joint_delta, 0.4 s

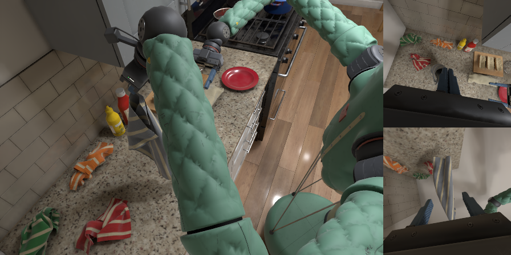R joints 112 47 -101 120 -51 24 -27, 673 33 784, 13 90 -42, -99 15 1, 71. L joints 128 57 -93 109 94 -86 45, 739 291 965, 57 -7 -82, -14 -99 -1, 2. Torso joints 680. Base. Camera 411 681 1366, 27 -58 -76, -94 -33 -8

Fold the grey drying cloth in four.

L500500500500500500501499 B500500500
